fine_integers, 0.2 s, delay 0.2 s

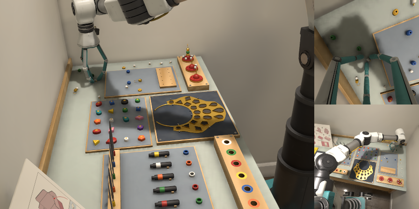R -503 -653 12, 0 0 -100, 87 49 0, 21, tips 0 -17 199, 15 8 199, -15 9 199. Base. Camera 787 -716 658, -83 21 -53, 27 96 -4
-50350,-65278,1249,-15822,-27122,-54,2142,0,-1711,19930,1470,847,19934,-1495,860,19938,0,0,0

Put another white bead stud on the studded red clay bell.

-50341,-65278,1267,-15820,-27120,-55,1513,0,-1314,20041,1148,657,20044,-1166,669,20047,2,2,1
